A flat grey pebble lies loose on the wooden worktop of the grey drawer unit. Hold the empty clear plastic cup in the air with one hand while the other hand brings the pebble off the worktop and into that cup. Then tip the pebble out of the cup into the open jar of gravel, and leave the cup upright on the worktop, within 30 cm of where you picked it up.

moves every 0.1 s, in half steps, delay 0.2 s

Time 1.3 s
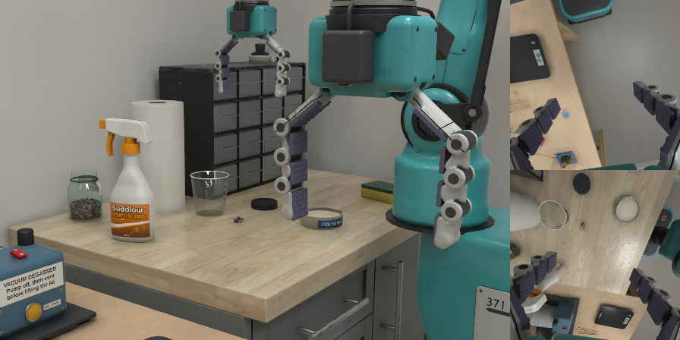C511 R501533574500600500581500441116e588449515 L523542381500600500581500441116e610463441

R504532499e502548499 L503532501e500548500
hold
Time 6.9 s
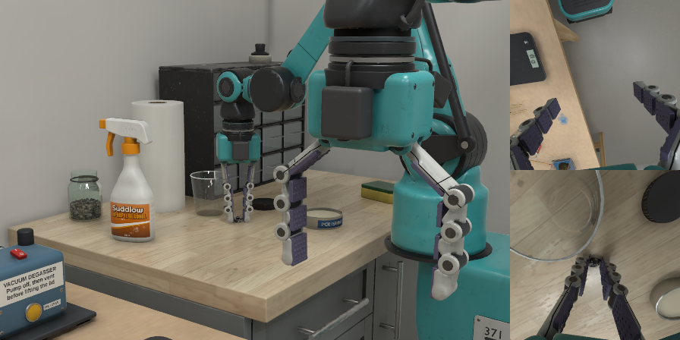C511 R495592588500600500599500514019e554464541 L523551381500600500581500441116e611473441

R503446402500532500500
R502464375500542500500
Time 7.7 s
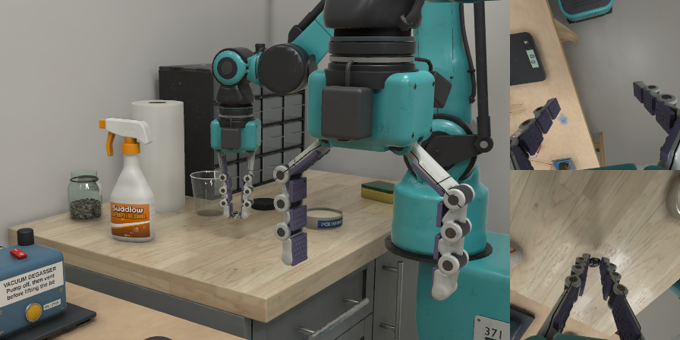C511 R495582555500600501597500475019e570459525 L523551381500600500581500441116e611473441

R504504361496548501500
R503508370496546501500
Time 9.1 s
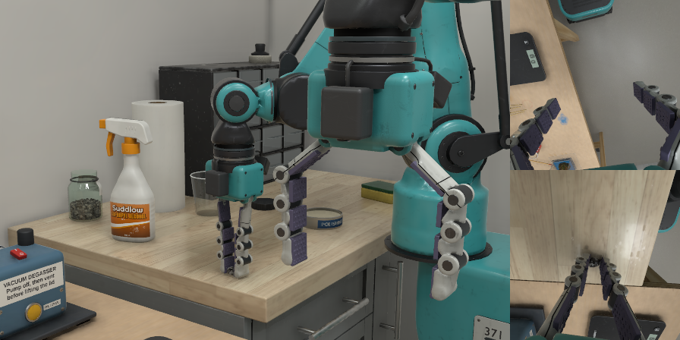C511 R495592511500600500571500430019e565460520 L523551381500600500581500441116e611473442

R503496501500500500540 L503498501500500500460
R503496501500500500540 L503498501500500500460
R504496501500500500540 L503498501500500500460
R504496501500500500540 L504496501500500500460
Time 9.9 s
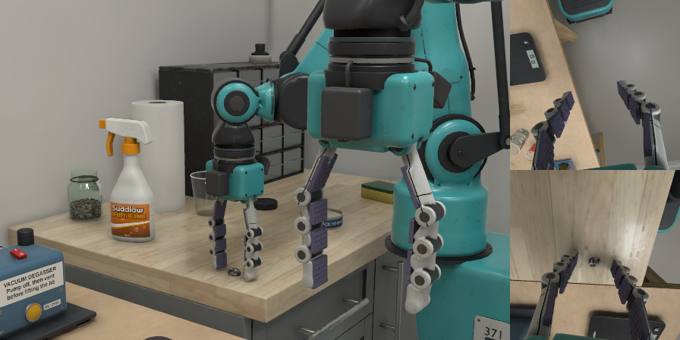C511 R495592511500600500571500430059e565460520 L523551381500600500581500441074e611473442

R503496501498500501535
hold
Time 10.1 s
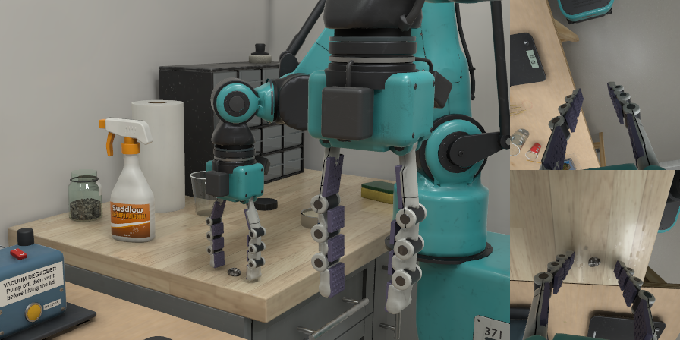C511 R495592511500600500571500430081e564460520 L524551381501600500581500441045e611473442

hold
hold
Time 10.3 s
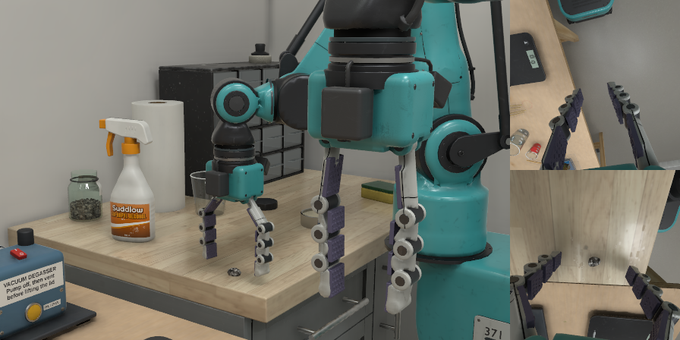C511 R495592511500600500571500430112e565460520 L523551381501600500581500441045e611473442

R503480501 L499500515501504502500
R502448506 L493506542501510502500
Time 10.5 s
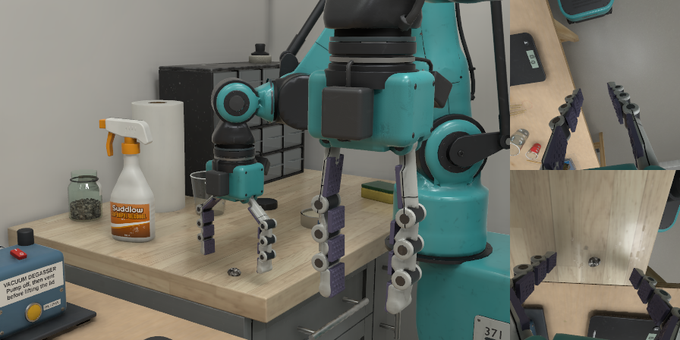C511 R495592511500600500571500430116e565460520 L524551381501600500581500441045e611473442

R504422526497504505500 L486512577500518500500
R506410561494510513500 L481518606500524500500
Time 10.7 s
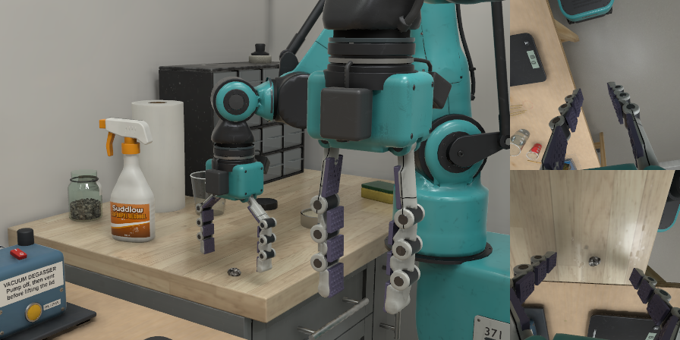C511 R495591511500600500571500430116e565459520 L523551382500600500580500441045e611473442

R508418599491514522500 L476522624500530500500
R506432625488518527500 L475524633500532500500
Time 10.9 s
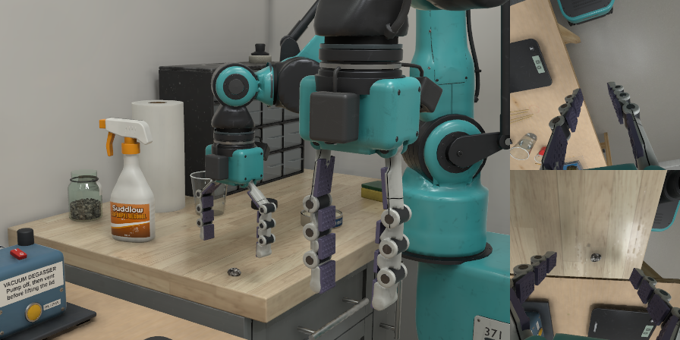C511 R495585513499600499570500429116e572459521 L522552388500600500577500437045e611472444

R506448637487520530500 L474526635501534502500
R506458644487522532500 L473526633501534502500
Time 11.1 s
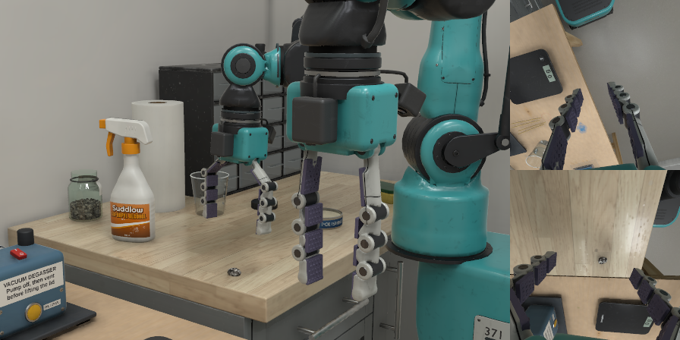C511 R495578521493600496567501426116e583459521 L519554399500600500572500430045e612470447

R505466646488524534500 L473526633501534502500
R505472648488524534500 L473526633500534500500
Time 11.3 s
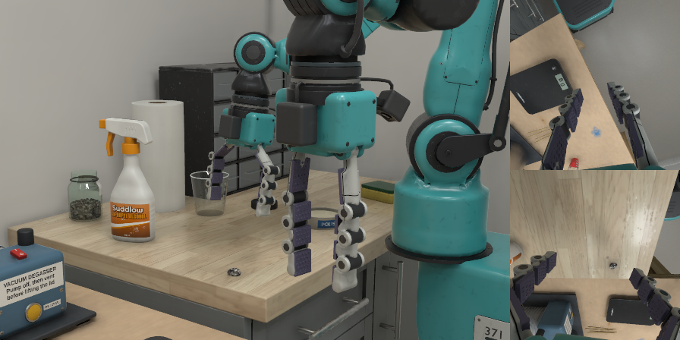C511 R495574532485599492563503422116e591459519 L517557410500600500565500424045e612469451

R507476652488524534500 L474526635500534500500
R507478652488524534500 L474526635502534499500
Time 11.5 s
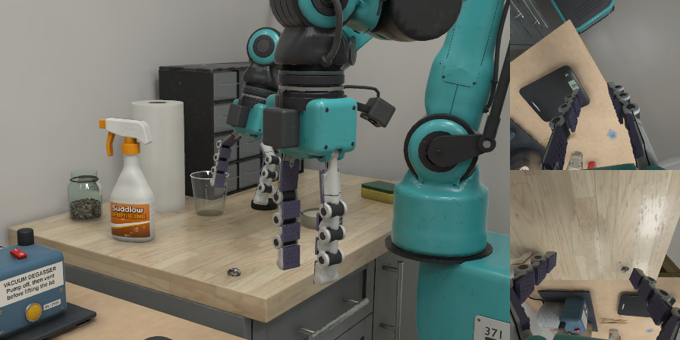C511 R495572543476596489558505418116e594460515 L515559420500600499557500418045e612469455

R507480654486524534500 L474526635503534501500
R507482654486526534500 L474526635503534501500
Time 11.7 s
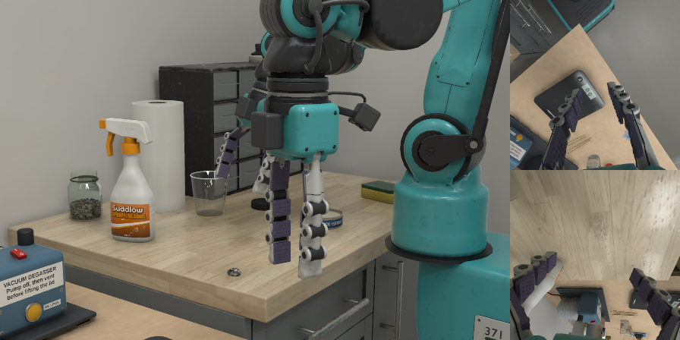C511 R496570555466593486552506415116e592460513 L512562431500600499549499413045e611469458

R507484654487526536500 L474526635501534502500
R509486653485528537500 L474526635500534500500
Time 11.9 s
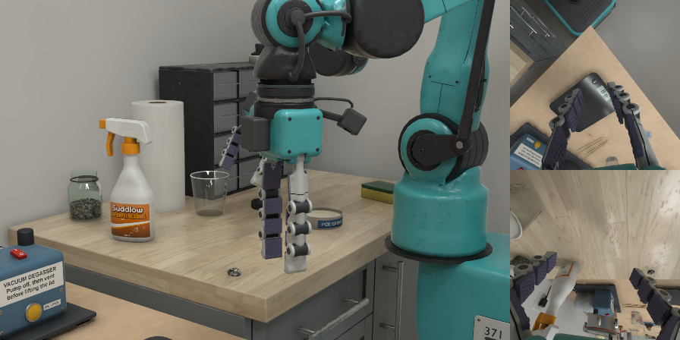C511 R496569567457589485545507411116e587459513 L510564442500600499540500408045e610469461

R508490649485528537500 L474526635500534500500
R507494641483528537500 L474526635502534499500
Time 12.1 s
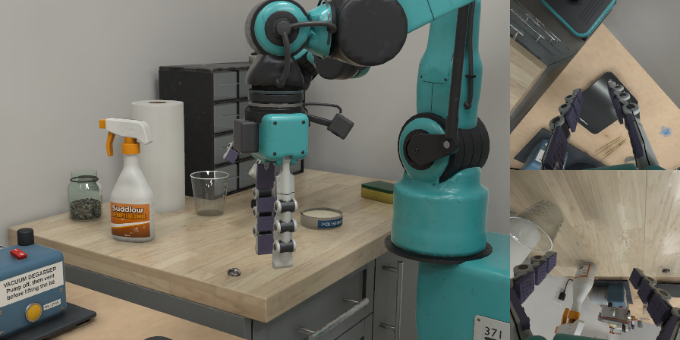C511 R496567579447583484538507408116e581459518 L507567453499600499531500405045e608469464

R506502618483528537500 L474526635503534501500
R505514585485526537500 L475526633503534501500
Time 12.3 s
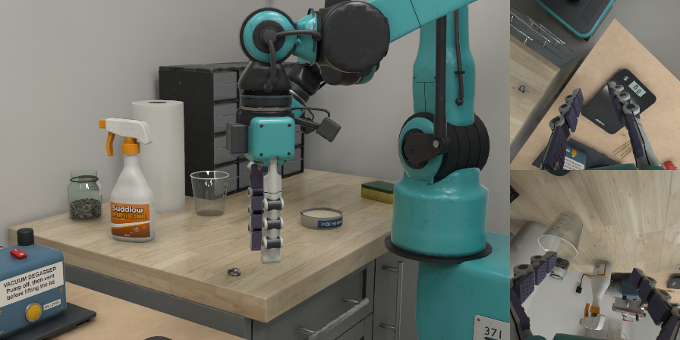C511 R496567591437576485530506405116e576459526 L505569464500600499522499402045e606471467

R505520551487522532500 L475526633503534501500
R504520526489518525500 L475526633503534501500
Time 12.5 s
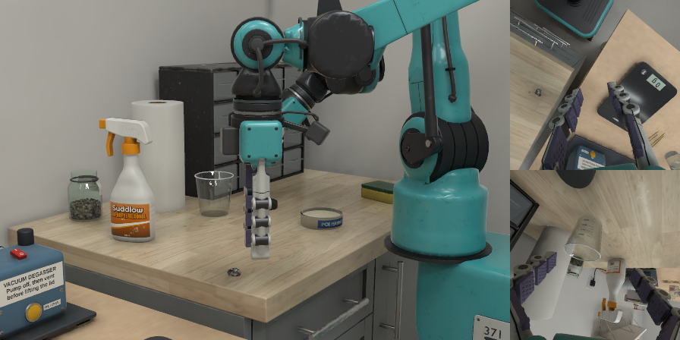C511 R497567601429569486522504403116e572460536 L503571475500600499513499401045e603472470

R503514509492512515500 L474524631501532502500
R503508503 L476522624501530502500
